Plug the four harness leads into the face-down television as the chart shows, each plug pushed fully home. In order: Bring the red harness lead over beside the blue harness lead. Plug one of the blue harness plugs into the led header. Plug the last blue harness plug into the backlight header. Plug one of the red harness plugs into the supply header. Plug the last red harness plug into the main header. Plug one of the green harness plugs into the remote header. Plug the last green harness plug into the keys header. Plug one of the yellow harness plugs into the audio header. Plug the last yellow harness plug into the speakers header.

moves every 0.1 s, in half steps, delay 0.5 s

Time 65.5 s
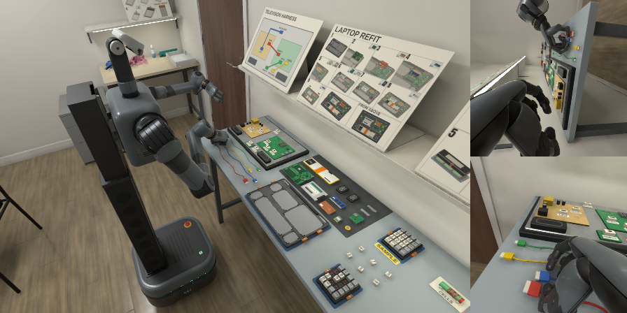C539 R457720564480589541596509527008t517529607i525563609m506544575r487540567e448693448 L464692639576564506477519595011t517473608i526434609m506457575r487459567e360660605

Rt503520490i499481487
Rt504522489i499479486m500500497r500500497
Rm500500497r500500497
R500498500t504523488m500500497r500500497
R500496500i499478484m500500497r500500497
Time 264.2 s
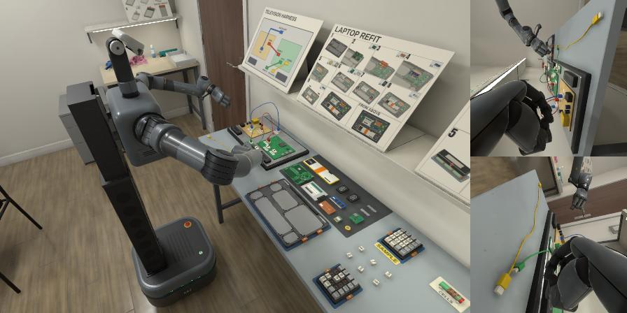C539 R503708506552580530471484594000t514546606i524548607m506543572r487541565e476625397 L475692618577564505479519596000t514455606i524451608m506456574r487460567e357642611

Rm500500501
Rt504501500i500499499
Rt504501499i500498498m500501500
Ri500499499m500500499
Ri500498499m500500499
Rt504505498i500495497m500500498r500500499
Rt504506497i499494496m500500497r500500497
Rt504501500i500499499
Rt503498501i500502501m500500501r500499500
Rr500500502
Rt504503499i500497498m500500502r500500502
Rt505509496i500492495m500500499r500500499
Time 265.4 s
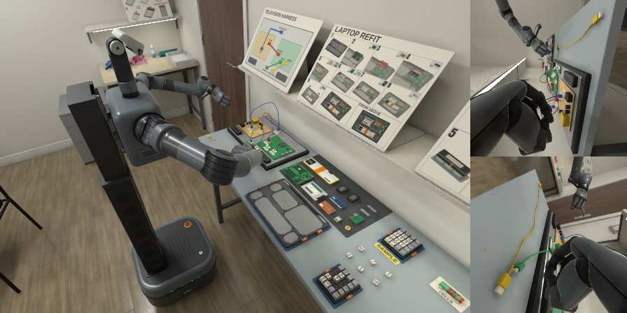C539 R503708506552580530471484594000t514544606i524549608m506544573r487541566e476625397 L475692618577564505479519596000t514455606i524451608m506456574r487460567e357642611

Rt504506497i499494496m500500498r500500498
Rt503498501i500501501m500500499r500500499
Ri500502501m500500501r500500501
Rm500500502r500500502
Rt504507497i500494496m500500501r500500501
Rt504510495i499491494m500500499r500500499
Rt504504498i500496497m500500497r500500498
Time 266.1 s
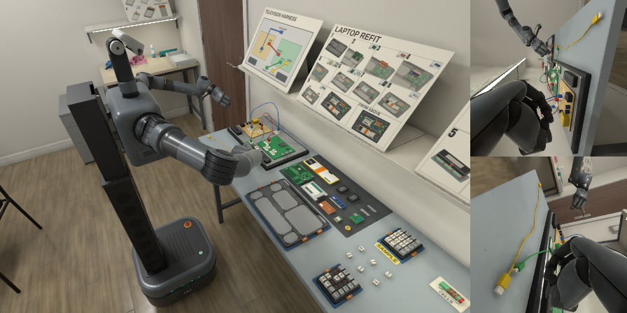C539 R503708506552580530471484594000t514544606i524549608m506544571r487540563e476625397 L475692618577564505479519596000t514455606i524451608m506456574r487460567e357642611

Rt503498501i500501500m500500499r500500499
Rm500500502r500500501
Rt504504498i500496497
Rt505512493i499489492m500500499r500500499
Rm500500497r500500498
Rt504504498i500496497m500500497r500500497
Rt503498502i500501501m500500499r500501500
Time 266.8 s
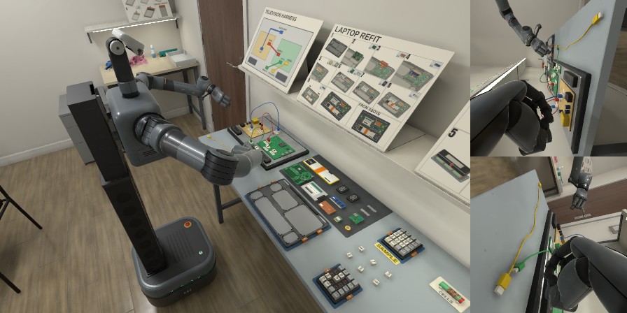C539 R503708506552580530471484594000t514544607i524550609m506544571r487540564e476625397 L475692618577564505479519596000t514455606i524451608m506456574r487460567e357642611

Rt504500501i500499500m500500502r500500502
Rt504507497i499493496m500500501r500500501
Rt503505497i499495496
Rt503500500i500500499
Rt503499500i500501500m500500501r500500501
Rt504507497i500493496
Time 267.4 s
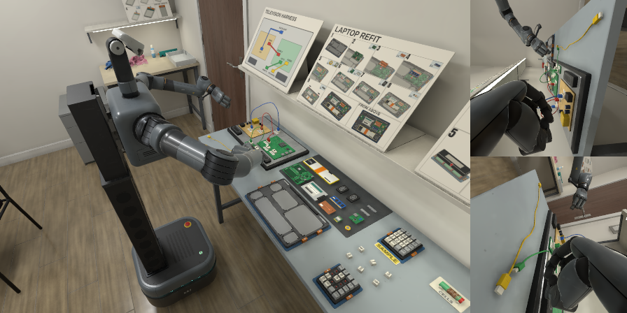C539 R503708506552580530471484594000t515543607i524550609m506544570r487541563e476625397 L475692618577564505479519596000t514455606i524451608m506456574r487460567e357642611

Rt505515491i499486490m500500499r500500499
Rt504512493i499488492m500500497r500500497
Rt503498501i500501501m500500498r500500498
Rm500500501r500500501
Rm500500503r500500503
Rt504509495i499492494m500500502r500500502
Rt504511494i499490493m500500499r500500499
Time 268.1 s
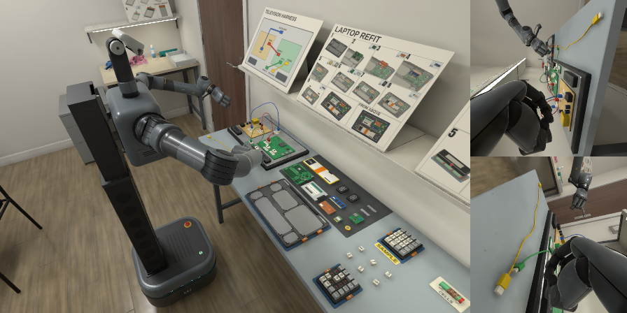C539 R503708506552580530471484594000t514546606i524548608m506544570r487541563e476625397 L475692618577564505479519596000t514455606i524451608m506456574r487460567e357642611

Rt503508496i499493495m500500498
Rt503501500i500499499
Rt503499501i500501501m500500501r500500501
Rt504502499i500497498m500500502r500500502
Rt504508495i499492494m500500501r500500501
Rt503508496i499492495m500500499r500500499
Rt504510495i499491494m500500498r500500498
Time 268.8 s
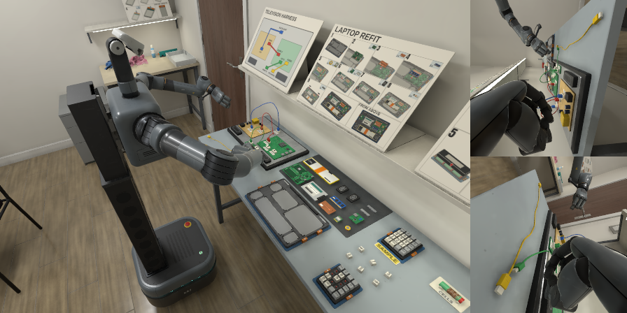C539 R503708506552580530471484594000t515543607i524550609m506544570r487541563e476625397 L475692618577564505479519596000t514455606i524451608m506456574r487460567e357642611

Rt504508496i499493495m500500498r500501498
Rt503501500i500499499m500500499r500500499
Rt503500500i500499500m500500501r500500501
Rt504504498i500496497m500500502
Rt504509495i499491494m500500501
Rt504510494i499490493m500500499r500500499
Rt504508496i499492495m500500498r500500498
Rt504503499i500497498r500500499
Ri500498499m500501500
Ri500497498m500500501r500500501
Rt504505497i500495496
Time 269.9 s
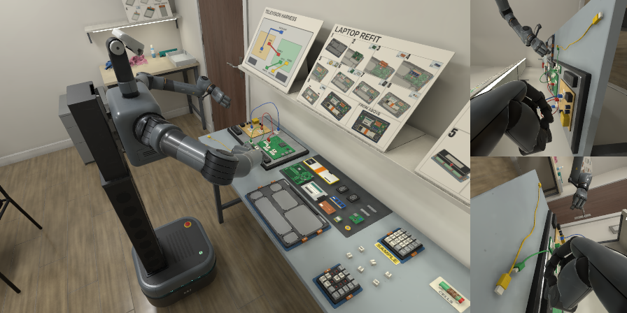C539 R503708506552580530471484594000t514544606i524549608m506544570r487541562e476625397 L475692618577564505479519596000t514455606i524451608m506456574r487460567e357642611

Rt503505497
Rt504506497i500494496
Rt504511494i499490493m500500499r500500499
Rm500500498
Rt504505498i500495497r500500498
Rt503498501i500501501m500500501r500500501
Rm500500503r500500503
Rt504505497i500495496
Rt505513492i499488491m500501500r500500499
Rm500500497
Rt504510495i499491494r500500497
Rt504503499i500497498
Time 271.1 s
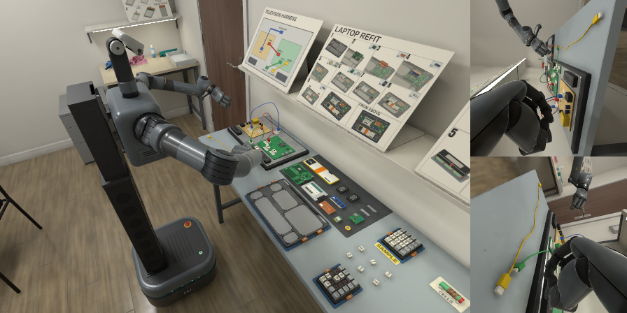C539 R503708506552580530471484594000t515543607i524550609m506544570r487541562e476625397 L475692618577564505479519596000t514455606i524451608m506456574r487460567e357642611

Ri500497499m500500501r500501500
Ri500496498r500500501
Rt504507497i499493496m500500501
Rt504505498i500495497
Rt503501500i500499499r500500501
Rt503499501i500501500m500500502r500500502
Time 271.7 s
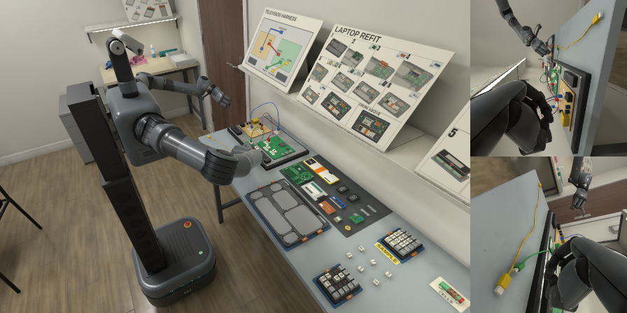C539 R503708506552580530471484594000t514544606i524549608m506544568r487541561e476625397 L475692618577564505479519596000t514455606i524451608m506456574r487460567e357642611

Rt503502499i500498498m500500503r500500503
Rt504509495i499492494m500500501r500500501
Rt504511494i499490493m500500499r500500499
Rt504511494i499490493m500500497r500500497
Rt504503498i500496498
Rt503499501i500500501m500500501r500500501
Rt504500500i500499499
Rt504507496i499493495r500500501
Rt504507496i500493495m500500499
Rt504511494i499490493r500500498
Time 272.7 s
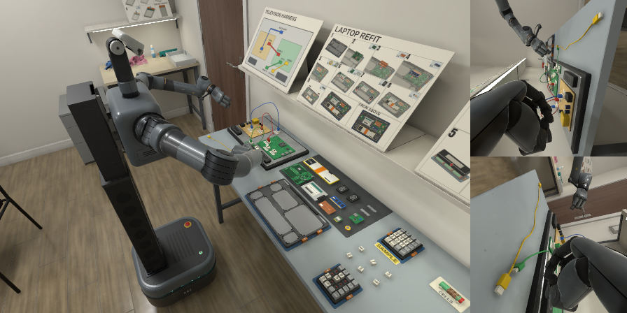C539 R503708506552580530471484594000t514545606i524549608m506544570r487541562e476625397 L475692618577564505479519596000t514455606i524451608m506456574r487460567e357642611

Rt504508496i499493495m500500498
Rt504505498i500495497
Rt503500500i500499500m500500501r500500501
Rt504501500m500500502r500500502
Rt504503499i500497498m500500502r500500502
Rt504507496i500493495
Ri500494496m500500499r500500499
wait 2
Rt504507497i500494496m500500499r500500499
hold
Rt504506497
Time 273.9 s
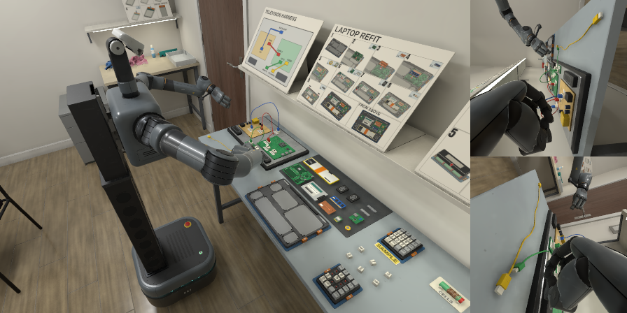C539 R503708506552580530471484594000t515544607i524549608m506544570r487541563e476625397 L475692618577564505479519596000t514455606i524451608m506456574r487460567e357642611

Rt503502499i500498498
Ri500498499m500500501r500500501
Rt504505498i500495497
Rt504511494i499490493m500501500r500501500
Rt504509495i499491494m500500499r500500499
Rt503501499i500498499
Rt503498501i500502501m500500502r500499502
Rt504503499i500497498m500500503r500499503
Rt505512493i499489492m500500501r500500501
Rt505514492i499488491m500500498r500501498
Rt504506497i500495496m500500497
Rt503498502i500502501m500500499r500500499
Rt504499501i500500501m500500502r500499502
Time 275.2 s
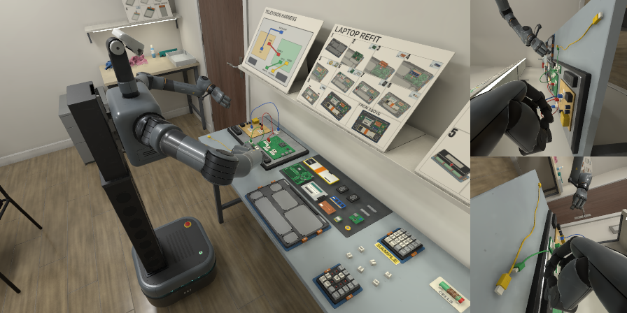C539 R503708506552580530471484594000t515543607i524550609m506544571r487540563e476625397 L475692618577564505479519596000t514455606i524451608m506456574r487460567e357642611

Rt505510495i499490494m500500502r500500501
Rt504509495i499491494m500500499
Rt503501499i500499499m500500499
Rt503498501i500501501m500500501r500500501
Rt503501500i500499499m500500503r500499502
Rt504511494i499490493m500500501r500500501
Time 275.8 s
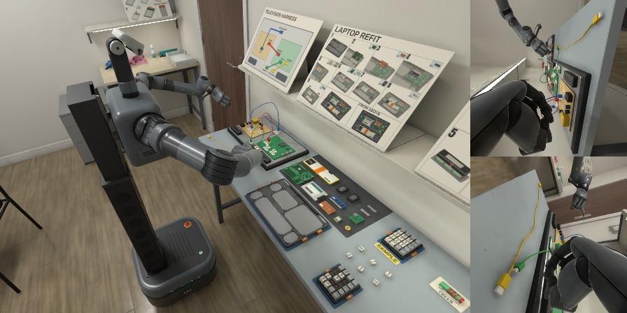C539 R503708506552580530471484594000t515543607i524551609m506544570r487541562e476625397 L475692618577564505479519596000t514455606i524451608m506456574r487460567e357642611

Rt504510495i499491494m500500499r500500499
Rt503503498i500497498m500500498
Rt503498501i500501501m500500501r500499500
Rt503499501i500501500m500500502r500500502
Rt504510495i499491494m500500501r500500501
Rt504513493i499488492m500500498r500501498
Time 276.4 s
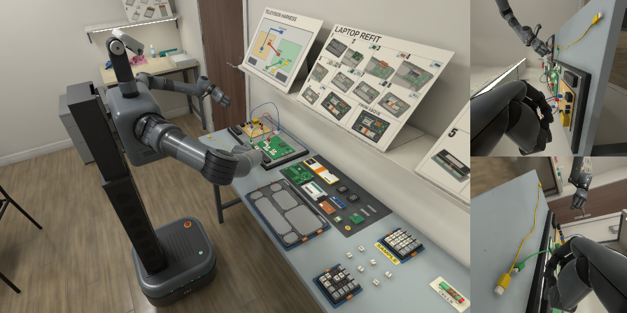C539 R503708506552580530471484594000t515543607i524550609m506544572r487540564e476625397 L475692618577564505479519596000t514455606i524451608m506456574r487460567e357642611

Rt503507497i499494496m500500497
Rt503498501i500501501m500500499r500500499
Rm500500502r500499502
Rt503501500i500499499m500500504r500499503
Rt503507496i499494495m500500502r500500501
Rt503508496i499493495m500500499r500501499
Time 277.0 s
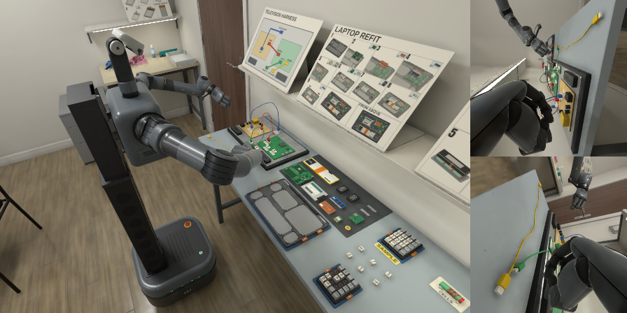C539 R503708506552580530471484594000t514545607i524549608m506544571r487541563e476625397 L475692618577564505479519596000t514455606i524451608m506456574r487460567e357642611

Rm500500497r500501498
Rt504507496i500493495r500500498
Rt504505497i500495497
hold
Rt504509495i499491494m500500499
Rr500501499
Rt504508496i500493495m500500499
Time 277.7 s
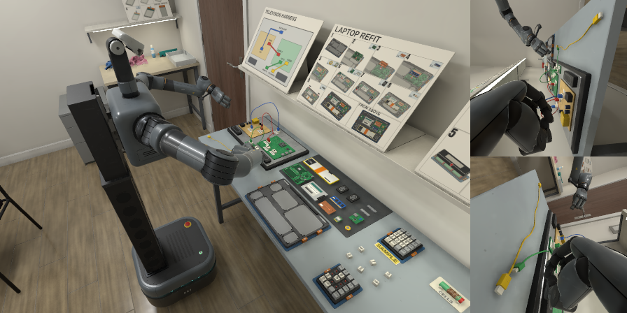C539 R503708506552580530471484594000t515544607i524550608m506544571r487541563e476625397 L475692618577564505479519596000t514455606i524451608m506456574r487460567e357642611

Rt503501499i500499499
Rm500500501r500499501
Rt504508496i499492495
Rt506517490i499485489m500500499r500500499
Rt505513493i499489492m500500498r500501498
Rt503498501i500502501m500500499r500500499
Rm500500503r500499502
Rt504501500i500499499m500500504r500499504
Rt506516490i499485489m500500501r500500501
Rt505516490m500500497r500501498
Rt503505498i499494497
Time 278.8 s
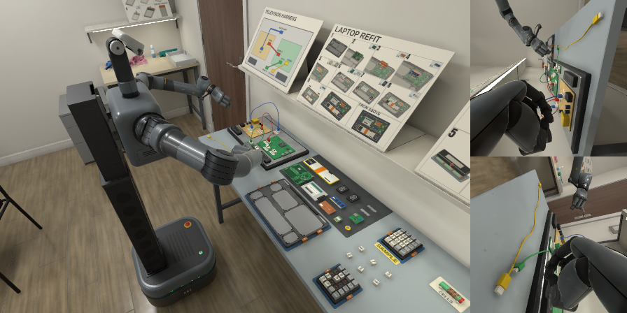C539 R503708506552580530471484594000t514546606i524548607m506544569r487541561e476625397 L475692618577564505479519596000t514455606i524451608m506456574r487460567e357642611

Rt503497502i500502501m500500501r500500501
Rm500500503r500499503
R498502499t504500500i500500499m500500504r500499504e504490506 Le500502500
R495508490499500504500t505513493i499488492m500500501r500500501e513464517 Le500502500
R496514482496500505500t505515491i499486490m500500498r500501498e517446523
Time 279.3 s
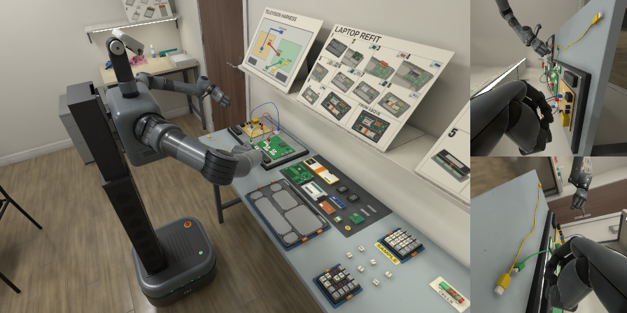C539 R503708506552580530471484594000t514546605i524548607m506544570r487541562e476625397 L475692618577564505479519596000t514455606i524451608m506456574r487460567e357642611

R495522471495500507500t503508496i499493495m500500497r500500497e516444527
R492534457493500513500t503497501i500502501m500500499r500500499
R492538461494500511500m500500502r500500502
R497536480496500505500t504505498i499495497m500500503
R488530487t506518489i499484488m500500499r500500499
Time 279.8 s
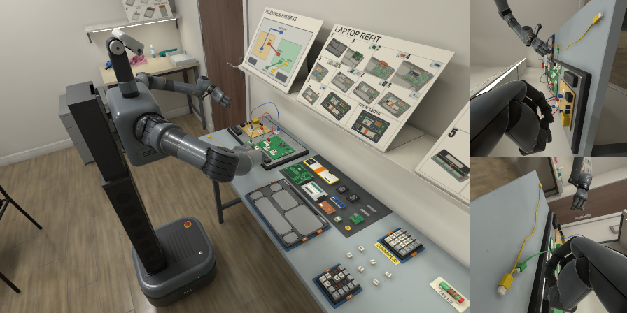C539 R503709505551581530471484594000t515543607i524550608m506544572r487540565e477622398 L475692618577564505479519596000t514455606i524451608m506456574r487460567e357643611

R477516486t505515491i499487490m500500497r500500497
R468506482t503499501i500501501
R464502483499500502500t508518488i499481484m500500498r500501498
R469500485t504499501i500501500m500501498r500501498
R476498490500500500500t503498501i500502501m500500501r500500501
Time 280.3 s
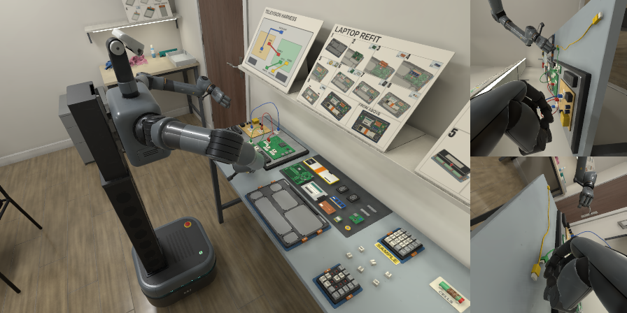C539 R501717497545585526471486595000t515542607i524550609m506544572r487541564e481613404 L475692618577564505479519596000t514455606i524451608m506456574r487460567e357643611

R489490496500504500500m500500504r500499503
R500478506499510504500t504507496i499493495r500499504
R506468513500514506500t505512493i499489492m500500501r500500501e482512479 Le501500498
R508470520500516506500t504509495i499492494m500500498r500500498e494506494
R513482536500520506500t503501500i500499499m500500498r500500498
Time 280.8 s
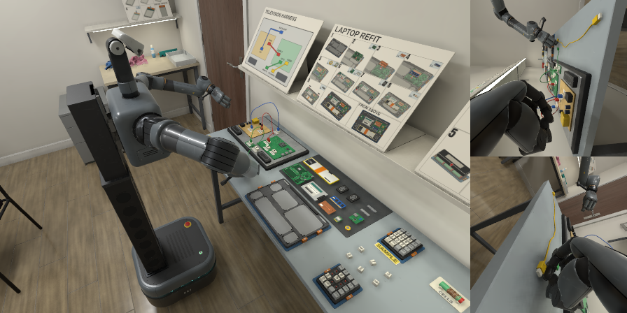C539 R493719493544586526472486595000t513546606i524547608m506544568r487542560e477616398 L475692618577564504479519596000t514455606i524451608m506456574r487460567e357643611

R518496551497524508500t503499501i500501500m500500501r500500501
R517508548495520507500t504503499i500496498
R511518536497516503500t505511494i499489493m500500501r500500501
R503520520497510501500m500500498r500500498
R497514508t503500500i500499500m500500498r500500499
